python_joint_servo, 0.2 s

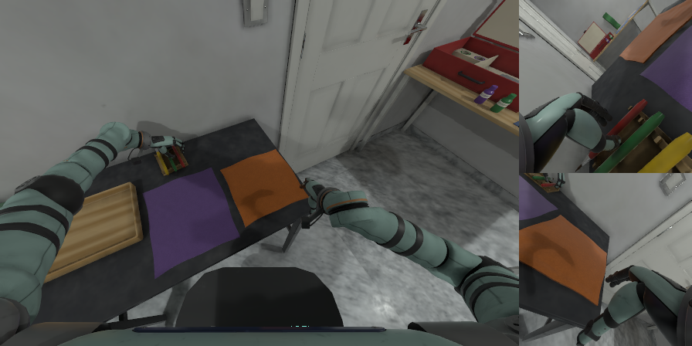R joints 21 45 -43 137 43 -104 89, 369 -147 868, 5 1 -100, 99 15 5, 81, tips 13 -10 103, 18 89 104, 3 90 105. L joints 53 45 -47 35 142 -66 -68, 606 330 811, 11 -18 -98, -54 82 -21, 26, tips 13 -19 105, 18 -58 106, 4 -59 105. Torso joints 270. Base. Head 0 50. Camera 119 0 1385, 56 0 -83, 0 -100 0
right.servo_j([0.373, 0.779, -0.757, 2.388, 0.756, -1.812, 1.552])
right.gripper.move(0.081)
right.move_thumb(0.013, -0.010, 0.103)
right.move_index(0.018, 0.089, 0.104)
right.move_middle(0.003, 0.090, 0.105)
left.servo_j([0.931, 0.785, -0.821, 0.618, 2.473, -1.160, -1.179])
left.gripper.move(0.026)
left.move_thumb(0.013, -0.019, 0.105)
left.move_index(0.018, -0.058, 0.106)
left.move_middle(0.004, -0.059, 0.105)
torso.move(0.270)
base.move(0.000, 0.000, 0.000)
head.move(-0.001, 0.874)

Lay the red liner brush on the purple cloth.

right.move_middle(0.003, 0.089, 0.105)
left.servo_j([0.931, 0.762, -0.813, 0.577, 2.473, -1.166, -1.206])
left.gripper.move(0.018)
left.move_thumb(0.013, -0.023, 0.104)
left.move_index(0.018, -0.054, 0.105)
left.move_middle(0.004, -0.057, 0.105)
